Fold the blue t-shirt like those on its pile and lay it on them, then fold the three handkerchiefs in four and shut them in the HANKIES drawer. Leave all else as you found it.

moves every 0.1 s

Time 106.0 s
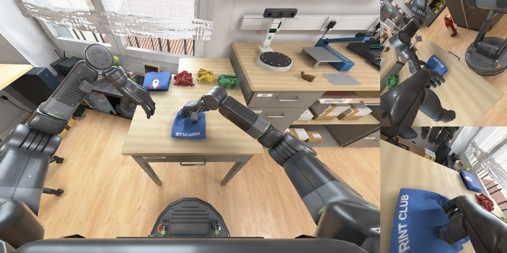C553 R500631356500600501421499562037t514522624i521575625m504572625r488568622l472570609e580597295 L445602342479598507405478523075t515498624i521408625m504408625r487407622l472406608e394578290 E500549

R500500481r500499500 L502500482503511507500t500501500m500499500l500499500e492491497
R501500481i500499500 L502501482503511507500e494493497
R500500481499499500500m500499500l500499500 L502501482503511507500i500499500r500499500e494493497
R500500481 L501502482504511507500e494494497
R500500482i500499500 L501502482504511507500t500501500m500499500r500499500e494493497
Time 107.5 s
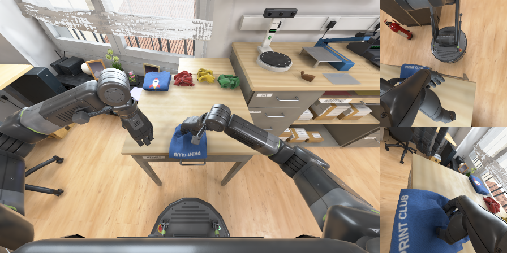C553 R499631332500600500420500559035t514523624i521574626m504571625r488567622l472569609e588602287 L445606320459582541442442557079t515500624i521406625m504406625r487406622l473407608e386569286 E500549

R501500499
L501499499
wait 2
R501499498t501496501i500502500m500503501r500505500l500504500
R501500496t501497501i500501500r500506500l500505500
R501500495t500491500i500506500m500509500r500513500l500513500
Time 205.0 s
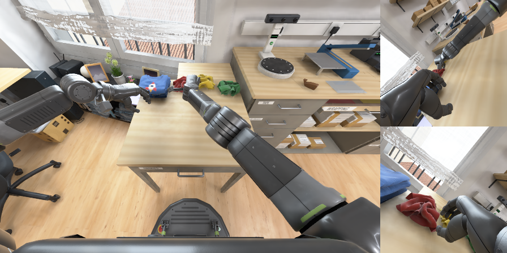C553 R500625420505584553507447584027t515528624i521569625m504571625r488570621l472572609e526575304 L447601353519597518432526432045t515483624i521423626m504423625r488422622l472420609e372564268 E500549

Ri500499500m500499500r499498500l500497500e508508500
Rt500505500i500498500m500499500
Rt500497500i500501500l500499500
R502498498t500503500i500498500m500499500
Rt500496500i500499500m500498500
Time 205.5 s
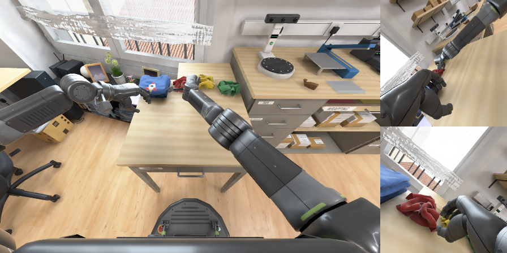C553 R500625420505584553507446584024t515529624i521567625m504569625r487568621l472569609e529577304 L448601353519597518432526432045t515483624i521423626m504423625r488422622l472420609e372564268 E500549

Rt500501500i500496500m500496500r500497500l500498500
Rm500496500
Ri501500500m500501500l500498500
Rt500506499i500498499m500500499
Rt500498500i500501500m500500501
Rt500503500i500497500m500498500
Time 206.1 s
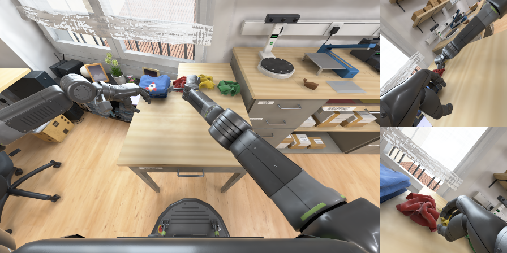C553 R500625420505584553507446584020t515531623i521564625m504567625r487565621l472567609e529578304 L447601353519597518432526432045t515483624i521423626m504423625r488422622l472420609e372564268 E500549

Rt501506498i500495499m500497499
Rt501511497i500493498m500496498
R501499497t499500501i500499500m500497500r500497500l500497500
Rt499496502i500502501m500501501
R502500498t499493503m500501502r500499500
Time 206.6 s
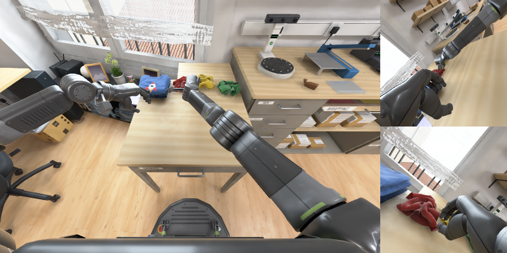C553 R500625420505584553507447584014t515534624i521561625m504564625r487562621l472565609e530579304 L447601353519597518432526432045t515483624i521423626m504423625r488422622l472420609e372564268 E500549

Rt500498501m500501501r500499500
Rt501505499i500498500m500498500r500497500l500497500
Rt500503500i500498501m500495500
Rt500504499i500499500m500498499
Rt499499501m500498500
Rt500502500i500498500
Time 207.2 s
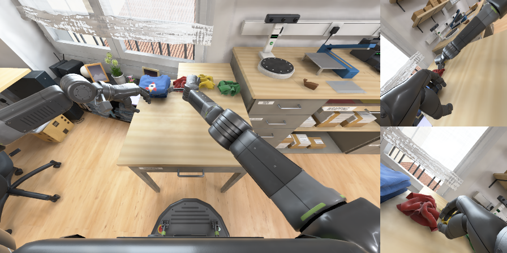C553 R500625420505584553507446584010t515535624i521560625m504561625r487560621l472562609e529578304 L447601353519597518432526432045t515483624i521423626m504423625r488422622l472420609e372564268 E500549

Rt501506498i500496499m500498499
Rt500502500i500497500m500496500r500498500l500498500
Rt500502500i500500499m500499500
Rt499497502i500500501m500500501
Rt500499500m499500500
R501499498t500504498i500497499m500498499r500495500l501495500
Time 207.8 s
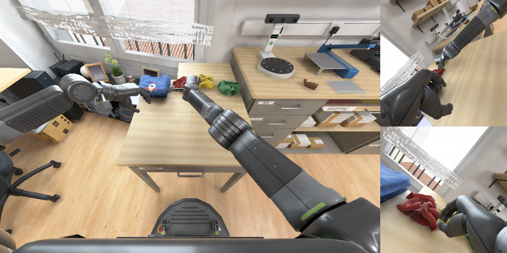C553 R500625420505584553507446584006t515537624i521558625m504559625r487558621l472560609e529578304 L447601353519597518432526432045t515483624i521423626m504423625r488422622l472420609e372564268 E500549

Rt500505500i500497500m500495500r500496500
R501498498t500503500i500496500r500496500l500495500
Rt500501501i500498501m500496501r500496500l500497500
Rt500502500i500495500m500495500l500498500
Rt500504499i500498499m500499499
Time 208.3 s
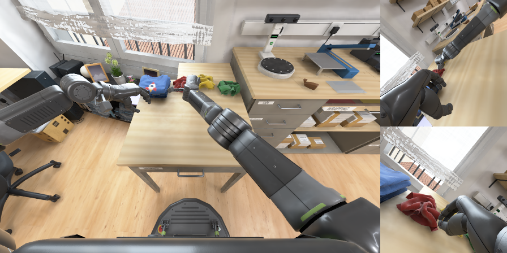C553 R500626420505584553507446584000t515541624i521554626m504553626r487551621l472554609e528577304 L447601353519597518432526432045t515483624i521423626m504423625r488422622l472420609e372564268 E500549

Rt501510497i500495498m500498499
Rt501515494i499492496m500497498
Rt501506499i500496499m500499500
Rt501502499i500497499
Rt501502500i500497499
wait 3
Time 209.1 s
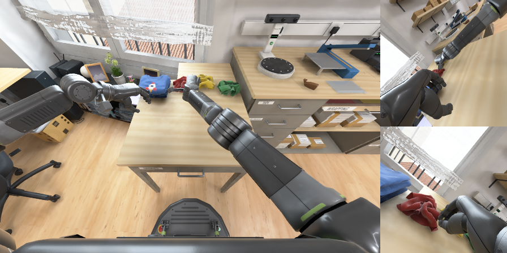C553 R500625420505584553507446584000t515543624i521553625m504552625r487551621l472553609e528577304 L447601353519597518432526432045t515483624i521423626m504423625r488422622l472420609e372564268 E500549

R502491497
R502484495499500500500
R504481494498500500500e527514503
R502480494498500500500e520501505
R502480494e516497505
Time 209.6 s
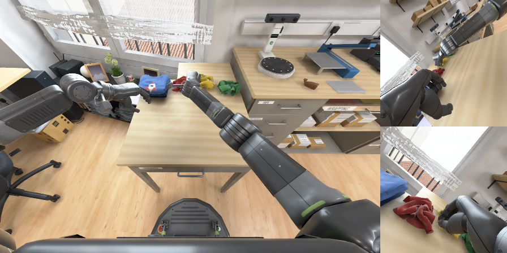C553 R501619418505586552507448585000t515544624i521553625m504552625r487550621l473553609e539583305 L447601353519597518432526432045t515483624i521423626m504423625r488422622l472420609e372564268 E500549

R501480495499500501500e513495504
R501488496e507495503
R501495498499500500500e502497501
Re499498500
hold
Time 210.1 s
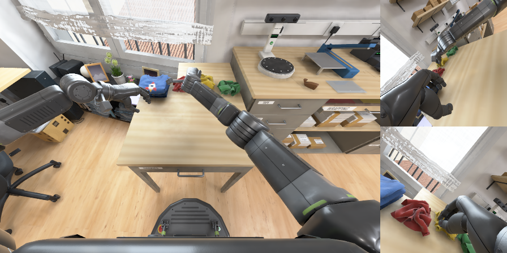C553 R501614417505586550508450586000t515544624i521553625m504552625r487550621l473553609e543582306 L447601353519597518432526432045t515483624i521423626m504423625r488422622l472420609e372564268 E500549

hold
hold
R502498498
hold
hold
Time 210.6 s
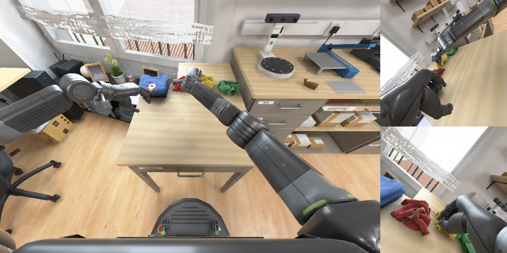C553 R501614417505586550508450586000t515544624i522554626m504552625r487550621l473553609e543582306 L447601353519597518432526432045t515483624i521423626m504423625r488422622l472420609e372564268 E500549

Ri500498500
hold
Ri499497499
R501498498 L501499498
R501498496i499496499 L501499497 B502500500
R501498494i500496499 L501499494 B504500500
R501499493 L501499493 B507500500
R501500491i500497499m500499500 L501499491 B509500500
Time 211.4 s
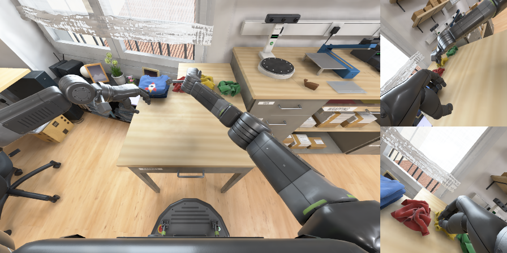C553 R501613415505586550508449586000t515543624i521553626m504552625r487550621l473553609e545583306 L447601351519597518432526432045t515483624i521423626m504423625r488422622l472420609e372564268 E500549

R501500489 L501498489 B511500500
R501499486 L501498486 B512500500
R501498484 L501498484 B514499500
R501498484 L500499483 B515499500
R501499484 L501499484 B516500500
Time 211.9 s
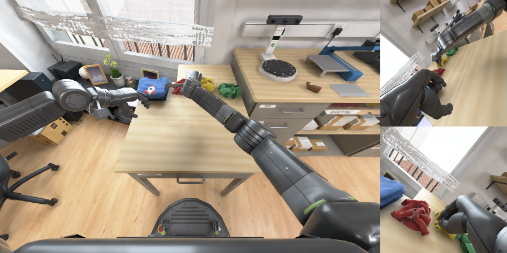C553 R501613408505586550508449586000t515543624i521553626m504551625r487550621l473553609e551589304 L447601344519596518432526432045t515483624i521423626m504423625r488422622l472420609e369563262 E500549

R500499483 L501499484e495493489 B516500499
R499499483 L500499483 B516500499
R501499484 L500499483 B515500500
R501500484 L501499483 B515500500
R501499485 L501499485 B514499500
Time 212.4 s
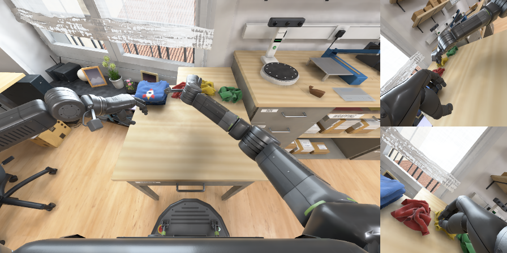C553 R501614400505586551508449586000t515543624i521553626m504551625r487550621l473553609e556594302 L447601336519597518432526432045t515483624i521423626m504423625r488422622l472420609e367560256 E500549

R501499487 L501499487 B512499500
R501499488 L502499488 B511500500
R501498490 L501498490 B509500500
R500498492 L500499492 B507500500
R501499495 L501499495 B504500500
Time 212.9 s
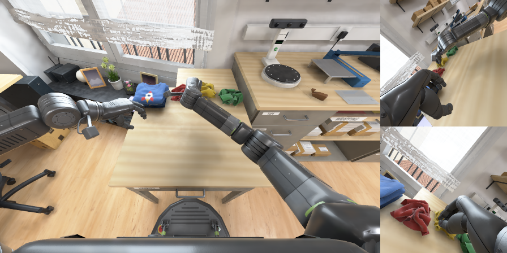C553 R501614395505586550508449586000t515543624i521553626m504551625r487550621l473553609e558597300 L447601331519597518432526432045t515483624i521423626m504423625r488422622l472420609e365559252 E500549

R501499497
L501498498
hold
L501499499
hold
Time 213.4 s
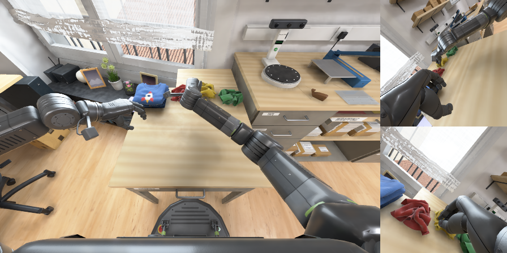C553 R500614394505586550508449586000t515543624i521553626m504551625r487550621l473553609e558597300 L447601331519597518432526432045t515483624i521423626m504423625r488422622l472420609e365559252 E500549

hold
hold
R502501501498497499500
R502503502496494498500
R503505504494491497500t500500499i500499499m500501500r500502500l500501500
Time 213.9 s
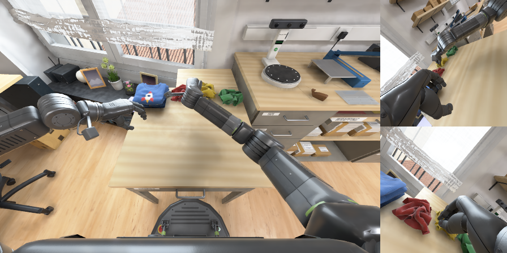C553 R501615395504588548503452588000t515543624i521553626m504551625r487550621l473553609e559596300 L447601331519597518432526432045t515483624i521423626m504423625r488422622l472420609e365559252 E500549

R503507505492488496500t500498500i500500499r500503500l500502500
R504507506491487496500t500492500i500506500m500506500r500508500l500506500
R504507506491487496500t500495500i500502500m500503500r500504500l500504500
R503508506492487496500t500492500i500506500m500507500r500507500l500506500
R503508506492487496500t500497500i500502500m500503500r500502500l500503500
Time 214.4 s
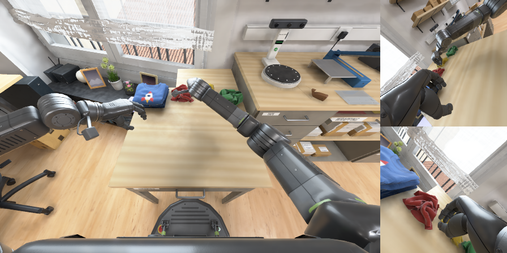C553 R502620398502594535480467592004t515537624i521557626m504556625r487557621l472558609e562591303 L447601330519597518432526432045t515483624i521423626m504423625r488422622l472420609e365559252 E500549

R503508506491487496500t500495500i500505500m500505500r500505500l500506500
R503507506491487496500t500498500i500502500r500502500l500503500
R503507506491487496500t500496500i500504500m500504500r500504500l500504500
R503507506491487496500
R503507507492487496500t501496500i500504500m500503500r500504500l500504500
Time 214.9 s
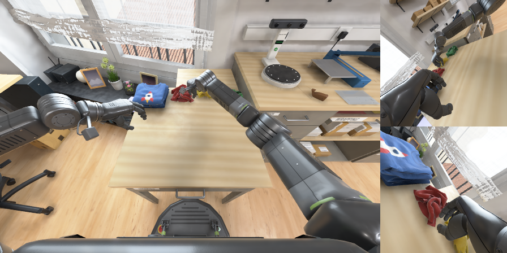C553 R503625401503598519456485588016t514531624i521562626m504562625r487563621l472564609e559583307 L447601330519597518432526432045t515483624i521423626m504423625r488422622l472420609e365559252 E500549

R503507506492487496500
R502506505493489496500m500503500l500503500
R501504503495492497500t500499500m500502500
hold
hold
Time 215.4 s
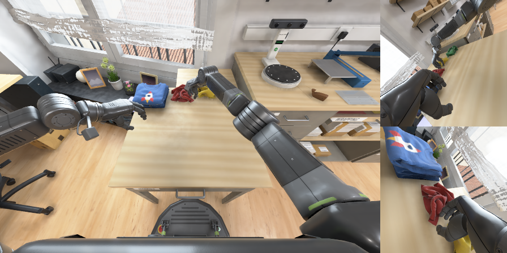C553 R504628403506599509441497581021t515529624i522565626m504565625r487565621l472568609e547575309 L447601330519597518432526432045t515483624i521423626m504423625r488422622l472420609e365559252 E500549

R503499499
hold
R501499499
hold
R500501499e500497501
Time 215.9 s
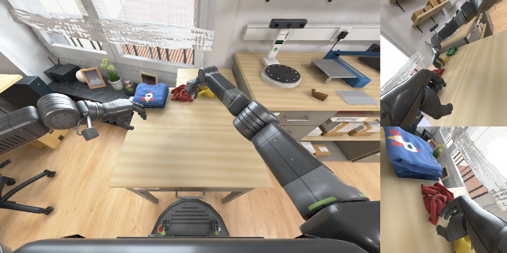C553 R504628403506599509441497581021t515529624i522565626m504566625r487565621l472568609e547575309 L447601330519597518432526432045t515483624i521423626m504423625r488422622l472420609e365559252 E500549

R501503498500500501500e501497501
R502505498500500502500
R501507498
R501509498500499502500
R500508498500499503500
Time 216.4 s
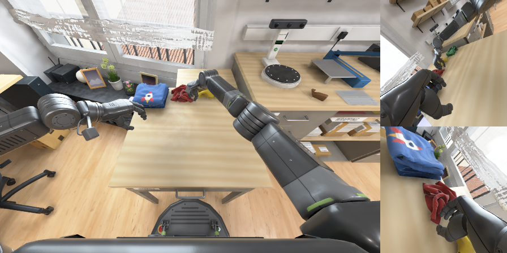C553 R504632403504600509441495580021t515529624i522565626m504566625r487565621l472568609e547575309 L447601330519597518432526432045t515483624i521423626m504423625r488422622l472420609e365559252 E500549

R501508498500500503500
R501509498e499501500
R501507498500500502500e499499501
R502504499
hold
